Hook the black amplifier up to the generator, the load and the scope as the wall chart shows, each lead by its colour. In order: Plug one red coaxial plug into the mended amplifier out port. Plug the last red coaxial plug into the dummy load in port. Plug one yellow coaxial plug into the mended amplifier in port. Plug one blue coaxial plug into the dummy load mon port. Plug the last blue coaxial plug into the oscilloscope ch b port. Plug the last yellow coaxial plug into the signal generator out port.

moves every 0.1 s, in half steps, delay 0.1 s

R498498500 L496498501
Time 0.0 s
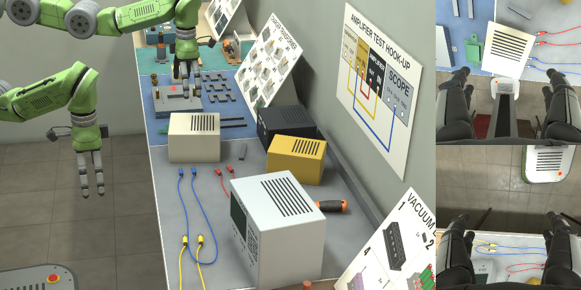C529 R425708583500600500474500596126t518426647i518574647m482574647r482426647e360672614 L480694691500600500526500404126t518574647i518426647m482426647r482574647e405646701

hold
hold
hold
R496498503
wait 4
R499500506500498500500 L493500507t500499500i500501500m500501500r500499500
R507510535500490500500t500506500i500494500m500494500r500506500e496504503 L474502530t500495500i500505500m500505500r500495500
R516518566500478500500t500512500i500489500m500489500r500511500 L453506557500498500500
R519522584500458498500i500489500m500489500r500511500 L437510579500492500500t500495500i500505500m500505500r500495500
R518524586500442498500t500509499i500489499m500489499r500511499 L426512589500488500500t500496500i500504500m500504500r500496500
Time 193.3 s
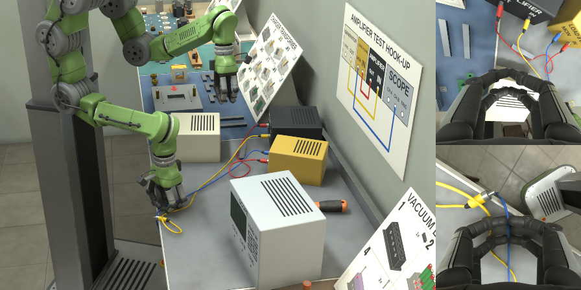C529 R468755616501600500430501571000t518492632i518508632m482508632r482492632e402686656 L510716710505598483530482406000t518506643i518496643m482496642r482506642e440685742

Rt500510493i500485490m500485490r500515490 Lt500505502i500496503m500495503r500505503
Rt500509494i500486491 Li500496502r500505502
Ri500487492m500486492 Lt500503501
Rr500514492 Lt500490496i500514493m500514493r500486493
Lt500477487i500530479m500531479r500469480
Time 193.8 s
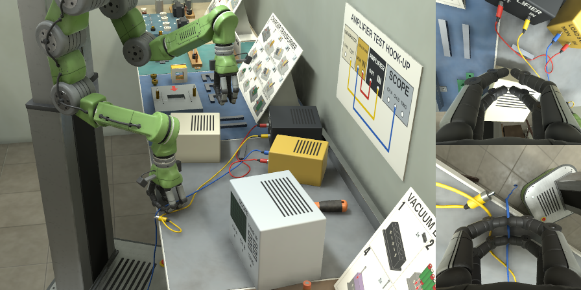C529 R468755616501600500430501571000t518494630i518506630m482506630r482493630e402686656 L510716710505598483530482406002t518511644i518493645m482491645r482510644e440685742

Lt500471482i500538470m500538470r500462471
Lt500478487i500530478m500530479r500470480
Lt500486492i500521487m500521487r500479488
Lt500493496i500513493m500512494r500488494
Lt500500499i500503499m500503499r500497499
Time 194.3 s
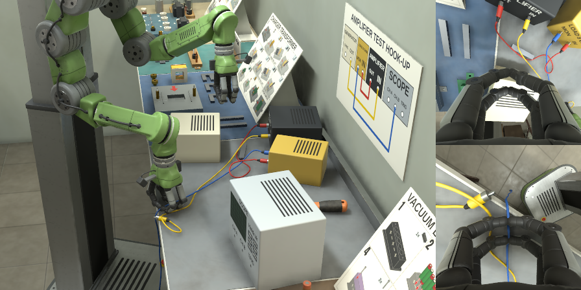C529 R468755616501600500430501571000t518494630i518506630m482506630r482493630e402686656 L510716710505598483530482406000t518506643i518497643m482496642r482505642e440685742

R498500501i500487492m500486492r500515491 Lt500504501i500496502m500496502r500504502
R501488504t500509495i500486492m500485491r500516491 Lt500504501m500496502r500504502
R504472507
R506458513t500509494i500486491 Lt500494498i500508496m500509496r500492497
R509450519 Lt500480491i500526484m500527484r500474485
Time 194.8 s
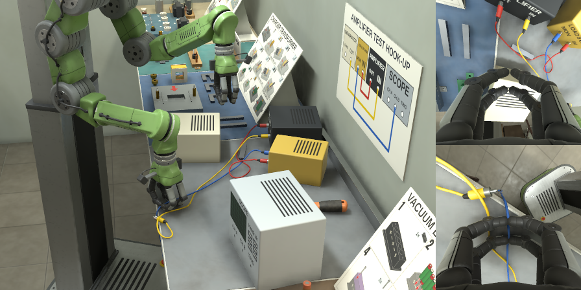C529 R469751617501600500430501571000t518494630i518505630m482506630r482494631e401685655 L510716709505598483530482406002t518511644i518493645m482491644r482509644e440685742

R512442529r500515490 Lt500471482i500538470m500539470r500462471
R517438538 Lt500476485i500532476m500532476r500467476
R520436547501498502500 Lt500484490i500524484m500524484r500476484
R521436554 Lt500491494i500515491m500515491r500484491
R522438558500496497500 Lt500498498i500506497m500505497r500494497
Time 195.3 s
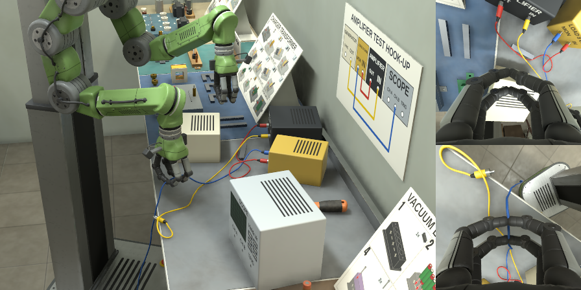C529 R473735627500600499429501571000t518494630i518505630m482506630r482494631e401683651 L510716709505598483530482406000t518506643i518496643m482496642r482506643e440685742

R523440560499496490500 Lt500505501i500496502m500496502r500504502
R529440560501496486500 Lm500496502
R535442558501496483500 Lt500503501i500496502
R542444551501496483500 Lt500494498i500508496m500508496r500491496
R549446547504496483500 Lt500481491i500526484m500526484r500474484
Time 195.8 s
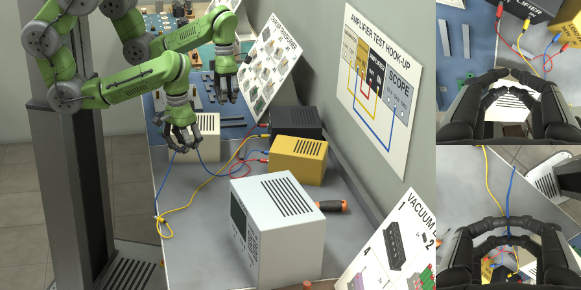C529 R482719642512599499428510568000t518494630i518505630m482506630r482494631e402681646 L510716710505598483530482406002t518511644i518493645m482492644r482509644e440685742

R555450542504496483500 Lt500471482i500538469m500538470r500462470
R561452539504496486500 Lt500476486i500532476m500533476r500468477
R567454534504494486500 Lt500484491i500524484m500524485r500476485
R570458529504494486500 Lt500491495i500515491m500515492r500485492
R572462527502496487500 Lt500498498i500506497m500506497r500494497
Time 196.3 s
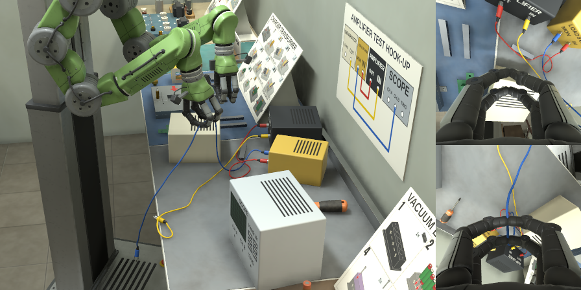C529 R499705653526597502426518565000t518494630i518505630m482506630r482494631e417681646 L510716709505598483530482406000t518506643i518497643m482496642r482505642e440685742

R575466525501496489500 Lt500505501i500496502m500496502r500504502
R578470522502496490500 Li500496502m500496502r500504502
R579474521502494490500 Lt500503501i500496502
R581478519501494492500 Lt500494498i500508496m500508496r500491496
R582482518499496493500 Lt500481491i500526484m500526484r500474484
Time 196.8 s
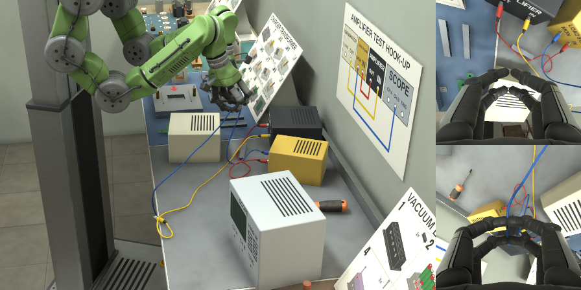C529 R521697660533594505425523562000t518494630i518505630m482506630r482494631e437679649 L510716710505598483530482406002t518511644i518493645m482492644r482509644e440685742

R583486515500496494500 Lt500471482i500538469m500538470r500462470
R583490515500496494500 Lt500476486i500532476m500533476r500468477
R583492512 Lt500484490i500524484m500524484r500476485
R584492511499498496500 Lt500491495i500515491m500515492r500485492
R582494508 Lt500498499i500506498m500506498r500494498
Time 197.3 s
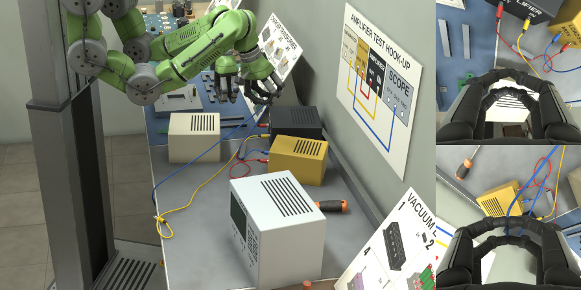C529 R545695664536593505424526560000t518494630i518505630m482506630r482494631e457674652 L510716710505598483530482406000t518506643i518497643m482496642r482505642e440685743

R577496509500498497500 Lt500505501i500496502m500496502r500504502
R572496509 Lt500504501i500496502m500496502r500504502
R565496507500498497500 Lt500503501
R556496506 Lt500494498i500508496m500508496r500491496
R549498505 Lt500481491i500526484m500526484r500474485
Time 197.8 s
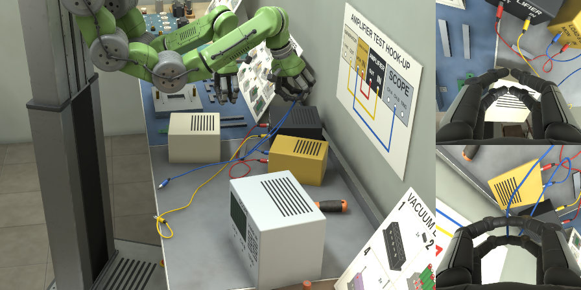C529 R565694667537593506423527558000t518494630i518505630m482505630r482494631e473665654 L510716710505598483530482406002t518511644i518493645m482492644r482509644e439685743

R544498504 Lt500471482i500538470m500538470r500462471
R538498504 Lt500476485i500532476m500533476r500468476
R532498504500500497500 Lt500484490i500524484m500524484r500476484
R525498502 Lt500491495i500515492m500515492r500485492
R511498501 Lt500498498i500506497m500506497r500494497
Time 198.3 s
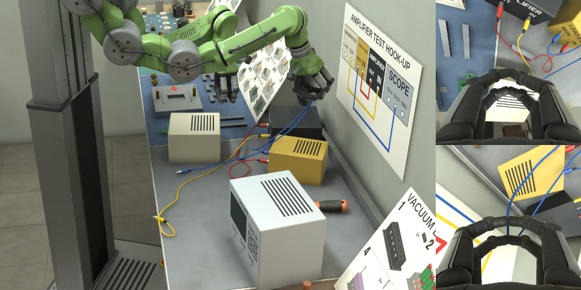C529 R577693668538593506424528558000t518494630i518505630m482505630r482494630e481659655 L510716710505598483530482406000t518506643i518497643m482496642r482505642e439685743

R502498499 Lt500504501i500496502m500496502r500504502
Lt500504501i500495502m500496502r500504502
hold
Lt500494498i500508496m500509496r500492496
R497498500 Lt500481491i500526484m500526484r500474485
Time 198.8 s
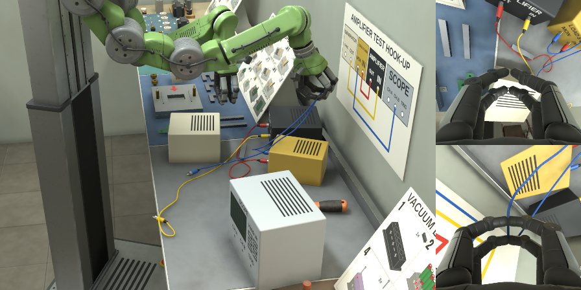C529 R578693668538592506424528558000t518494630i518505630m482505630r482494630e481659655 L510716710505598483530482406002t518511644i518493645m482492644r482509644e439685743

R496498498 Lt500471482i500538470m500538470r500462471
Lt500477485i500532476m500532476r500467476
Lt500484490i500524484m500524484r500476484
Lt500491495i500515492m500515492r500485492
Lt500498499i500506498m500506498r500494498
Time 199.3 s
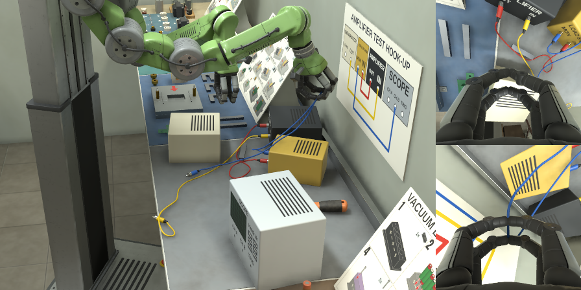C529 R578693668538592506424528558000t518494630i518505630m482505630r482494630e481659655 L510716710505598483530482406000t518506642i518496643m482496642r482505642e439685743

Lt500505502i500496502m500496502r500504502
Li500496502r500504502
Lm500497501
Lt500491496i500511494m500512494r500488494
Lt500478488i500529481m500529481r500471481
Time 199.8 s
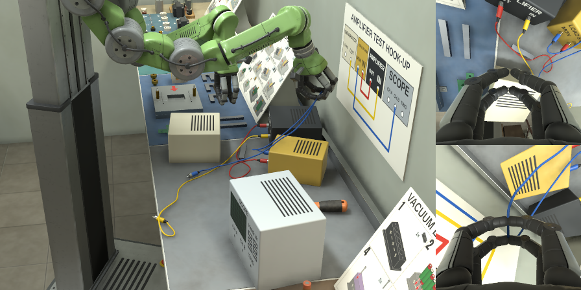C529 R578693668538592506424528558000t518494630i518505630m482505630r482494630e481659655 L510716710505598483530482406002t518511644i518493645m482492644r482509645e439685743

Lt500471482i500538470m500537471r500463471
Lt500478487i500530478m500530478r500470478
Lt500485491i500522485m500521486r500478486
Lt500492495i500514492m500512493r500487493
Lt500499499i500504499m500503499r500497499
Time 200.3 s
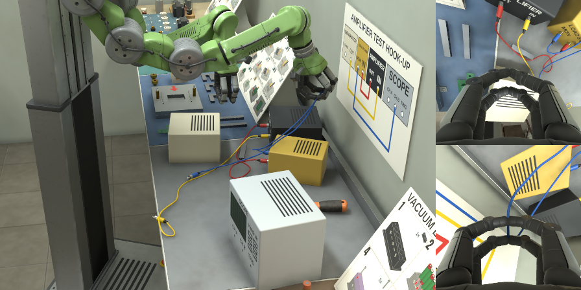C529 R578693668538592506424528558000t518494630i518505630m482505630r482494630e481659655 L510716710505598483530482406000t518506643i518496643m482496642r482506642e439685743

Lt500505501i500496502m500495502r500505502
hold
Lt500503501
Lt500495498i500506497m500507497r500493497
Lt500482491i500524485m500525486r500475486
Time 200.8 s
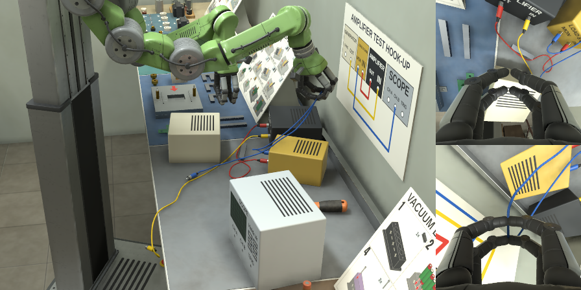C529 R578693668538592506424528558000t518494630i518505630m482505630r482494630e481659655 L510716710505598483530482406002t518511644i518493645m482491644r482510644e439685743

Lt500471483i500537471m500538472r500462472
Lt500476485i500533475m500533476r500467476
Lt500483490i500525484m500524484r500475484
Lt500490494i500516491m500516491r500484491
Lt500497498i500507497m500506497r500493497
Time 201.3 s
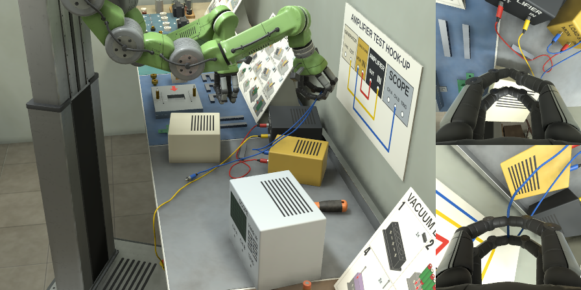C529 R578693668538592506424528558000t518494630i518505630m482505630r482494630e481659655 L510716710505598483530482406000t518506642i518496643m482496642r482506642e439685743

Lt500504502i500497502m500496502r500503502
Lt500505501i500496502m500495502r500504502
Lt500504501
Lt500496498i500506497m500507497r500494497
Lt500482491i500524485m500525486r500476486
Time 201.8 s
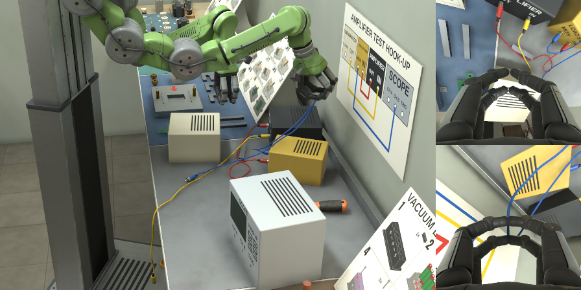C529 R578693668538592506424528558000t518494630i518505630m482505630r482494630e481659655 L510716710505598483530482406002t518511644i518493645m482491644r482509644e439685743

Lt500471483i500537471m500538472r500462472
Lt500476485i500532475m500533475r500467475
Lt500483490i500525484m500525484r500475484
Lt500490494i500516491m500516491r500484491
Lt500497498i500507497m500507497r500493497
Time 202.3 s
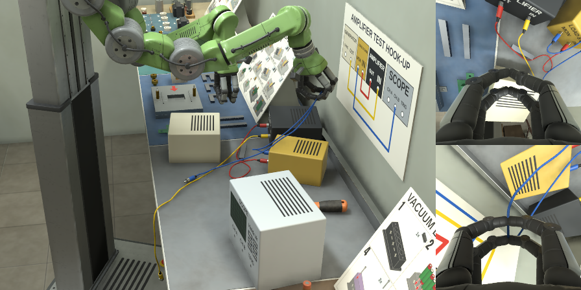C529 R578693668538592506424528558000t518494630i518505630m482505630r482494630e481659655 L510716710505598483530482406000t518506643i518496643m482496642r482505642e439685743

Lt500504502i500497502m500497502r500503502
Lt500505501i500496502m500496502r500504502
Li500496502m500496501
Lt500496498i500506497m500505497r500495497
Lt500482491i500524485m500523485r500476485
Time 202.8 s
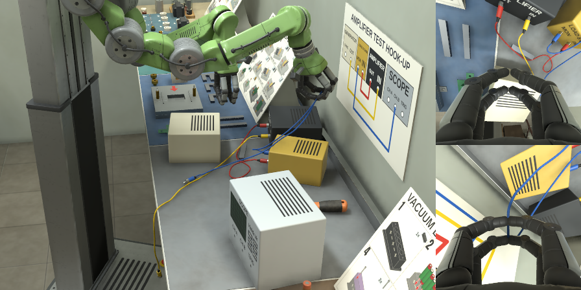C529 R578693668538592506424528558000t518494630i518505630m482505630r482494630e481659655 L510716710505598483530482406003t518511644i518493645m482492644r482509644e439685743

Lt500471483i500537471m500537472r500463472
Lt500476485i500532475m500532476r500468476
Lt500483491i500525484m500524485r500476485
Lt500490495i500516491m500515492r500485492
Lt500497499i500507497m500506498r500494498
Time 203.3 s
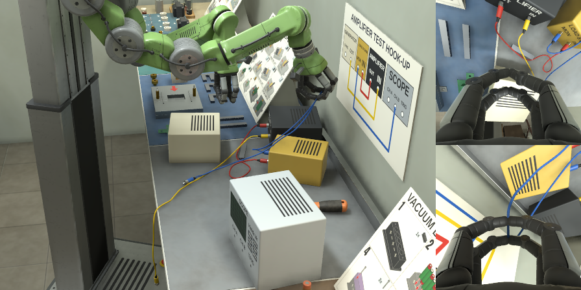C529 R578693668538592506424528558000t518494630i518505630m482505630r482494630e481659655 L510716710505598483530482406000t518506642i518496643m482496642r482505642e439685743

Lt500504501i500497502m500496502r500504502
Lt500505501i500496502m500495502r500505502
hold
Lt500493497i500510495m500510496r500490496
Lt500480489i500527482m500528483r500472483
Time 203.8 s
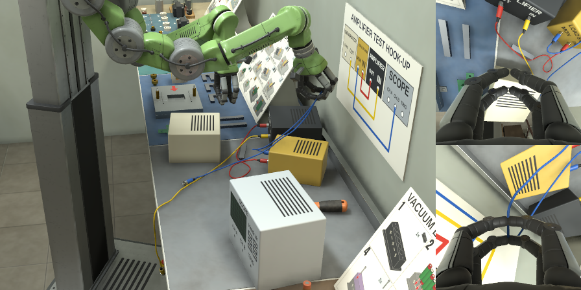C529 R578693668538592506424528558000t518494630i518505630m482505630r482494630e481659655 L510716710505598483530482406002t518511644i518493645m482491644r482510644e439685743

Lt500471482i500538470m500539471r500461471
Lt500477486i500531477m500531477r500468477
Lt500485492i500523486m500523486r500477486
Lt500492495i500514492m500514492r500486492
Lt500499499i500505498m500504498r500495498
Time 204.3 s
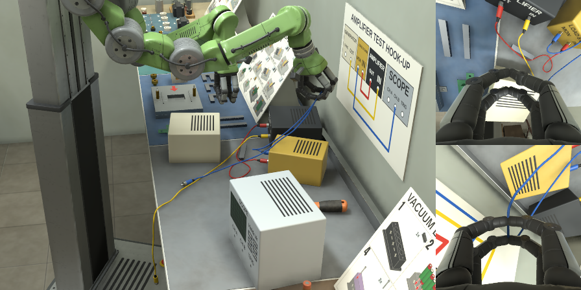C529 R578693668538592506424528558000t518494630i518505630m482505630r482494630e481659655 L510716710505598483530482406000t518506642i518496643m482496642r482506642e439685743

Lt500505502i500496502m500495502r500504502
Lr500504502
Li500496502
Lt500495498i500506497m500507497r500493497
Lt500482491i500524485m500525486r500475486
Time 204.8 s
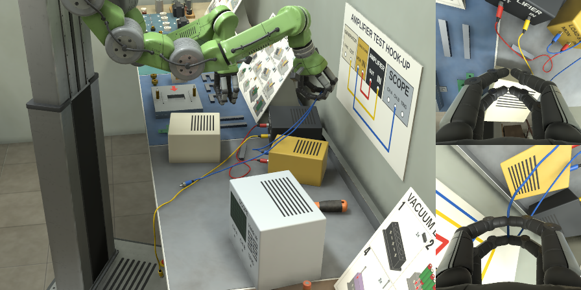C529 R578693668538592506424528558000t518494630i518505630m482505630r482494630e481659655 L510716710505598483530482406002t518511644i518493645m482491644r482509644e439685743

Lt500471482i500538471m500538472r500462472
Lt500476485i500533475m500533475r500467475
Lt500483490i500525484m500525484r500475484
Lt500490495i500516491m500516491r500484491
Lt500497498i500507497m500507497r500493497
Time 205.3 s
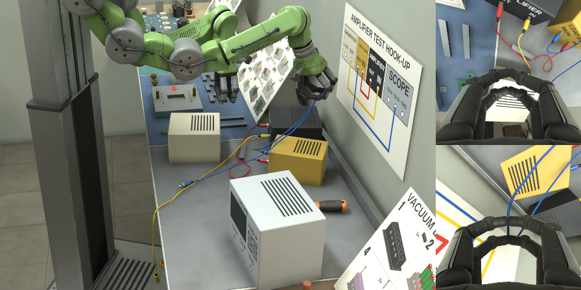C529 R578693668538592506424528558000t518494630i518505630m482505630r482494630e481659655 L510716710505598483530482406000t518506643i518496643m482496642r482505643e439685743

Lt500504502i500497502m500497502r500503502
Lt500505501i500496502m500496502r500504502
Lm500496501
Lt500495498i500506497m500505497r500495497
Lt500482491i500524485m500523485r500476485
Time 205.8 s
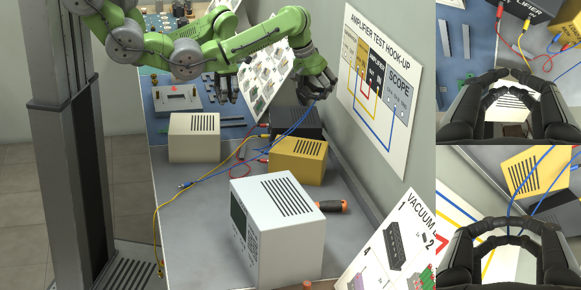C529 R578693668538592506424528558000t518494630i518505630m482505630r482494630e481659655 L510716710505598483530482406002t518511644i518493645m482492644r482509645e439685743

Lt500471483i500537471m500537472r500463472
Lt500476485i500533475m500532476r500467476
Lt500483490i500525484m500524485r500476485
Lt500490494i500516491m500515492r500485491
Lt500497498i500507497m500506498r500494497
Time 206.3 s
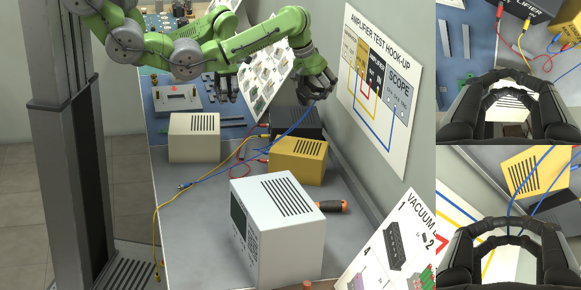C529 R578693668538592506424528558000t518494630i518505630m482505630r482494630e481659655 L510716710505598483530482406000t518506643i518496643m482496642r482506642e439685743

Lt500504501i500497502m500496502r500504502
Lt500505501i500496502m500495502r500504502
Li500496502
Lt500496498i500506497m500506497r500493497
Lt500482491i500524485m500524486r500475486
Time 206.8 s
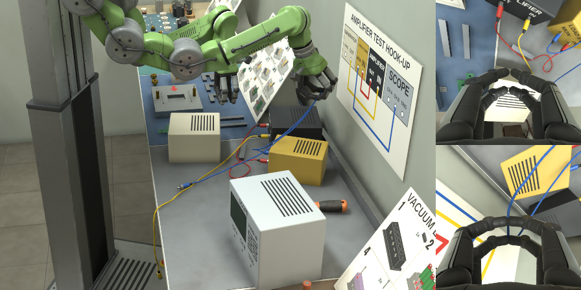C529 R578693668538592506424528558000t518494630i518505630m482505630r482494630e481659655 L510716710505598483530482406003t518511644i518493645m482492644r482510644e439685743

Lt500471483i500537471m500537473r500462473
Lt500477487i500531477m500531478r500468478
Lt500484492i500523485m500523486r500477486
Lt500492496i500515492m500514493r500486493
Lt500498499i500505498m500505498r500495498
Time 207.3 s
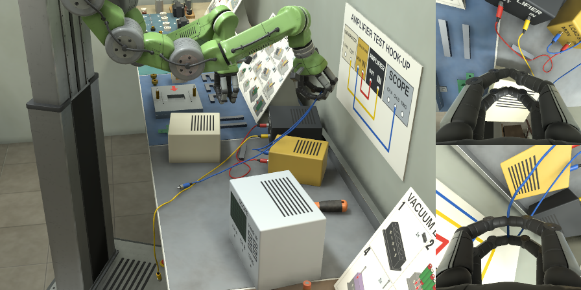C529 R578693668538592506424528558000t518494630i518505630m482505630r482494630e481659655 L510716710505598483530482406000t518506643i518496643m482496642r482505642e439685743

Lt500505501i500496502m500496502r500504502
Li500496502m500496502r500504502
hold
Lt500494498i500508496m500508496r500491496
Lt500481491i500526484m500526485r500474484
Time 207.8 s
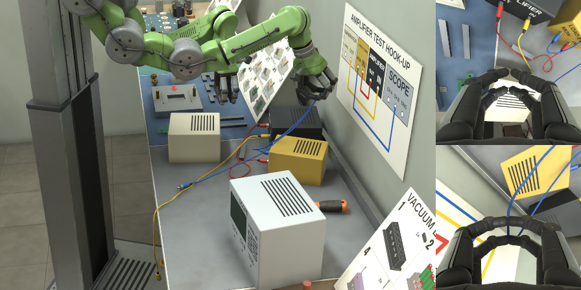C529 R578693668538592506424528558000t518494630i518505630m482505630r482494630e481659655 L510716710505598483530482406002t518511644i518493645m482492644r482509645e439685743

Lt500471482i500538469m500538470r500461470
Lt500477485i500532475m500532476r500468476
Lt500484491i500524484m500524485r500476485
Lt500491495i500515491m500515492r500484491
Lt500498499i500506497m500505498r500494497
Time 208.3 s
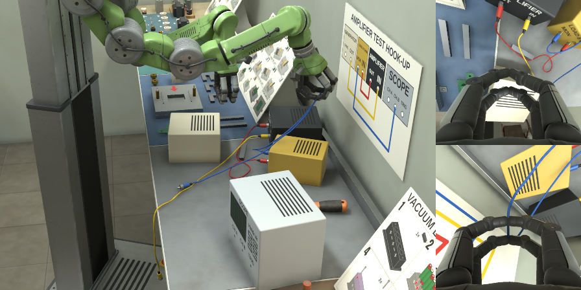C529 R578693668538592506424528558000t518494630i518505630m482505630r482494630e481659655 L510716710505598483530482406000t518506642i518496643m482496642r482506643e439685743

Lt500505502i500496502m500496502r500504502
Li500496502m500496502
hold
Lt500491495i500513493m500513493r500486493
Lt500478487i500530479m500530480r500470480
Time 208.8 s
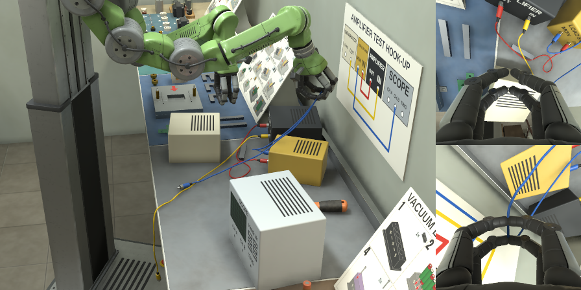C529 R578693668538592506424528558000t518494630i518505630m482505630r482494630e481659655 L510716710505598483530482406002t518511644i518493645m482492644r482509645e439685743

Lt500471482i500538470m500537471r500463471
Lt500477486i500532476m500532476r500468476
R499498498499498498500 Lt500484490i500524484m500523484r500476484
R501496492490482498500 Lt500491494i500516491m500515491r500485491
R504494483482462497500 Lt500497498i500507497m500505497r500494497
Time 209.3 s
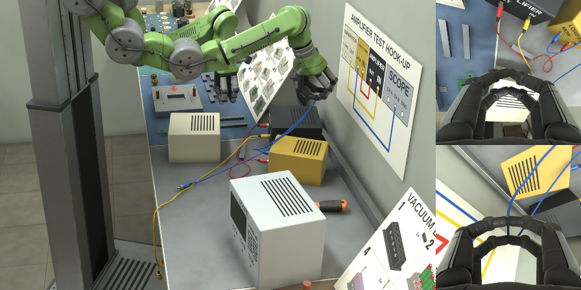C529 R578693668538592505422529556000t518494630i518505630m482505630r482494630e481659654 L510716710505598483530482406000t518506642i518496643m482496642r482506642e439685743

R507494481478450496500 Lt500504502i500496502m500496502r500504502
R507494483476446494500 Lt500504502i500495503m500495502r500504502
R504496486475446496500 Lm500496502
R501496486476446497500 Lt500497499i500504499m500505499r500495499
R504496486476446497500 Lt500483492i500523486m500523487r500477487
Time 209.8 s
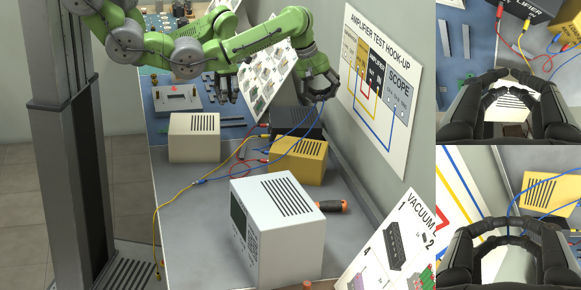C529 R580692663539592504408539507000t518494630i518505630m482505630r482494630e482657653 L510716710505598483530482406003t518511644i518492645m482491644r482510644e439685743

R504496486476446497500 Lt500472483i500537471m500537473r500463473
R502496487476446497500 Lt500475484i500534473
R502496487476446497500 Lt500483489i500526482m500525483r500474483
R501496486475446496500 Lt500490494i500517490m500517490r500483490
R501496486475446496500 Lt500497498i500508496m500507496r500492496
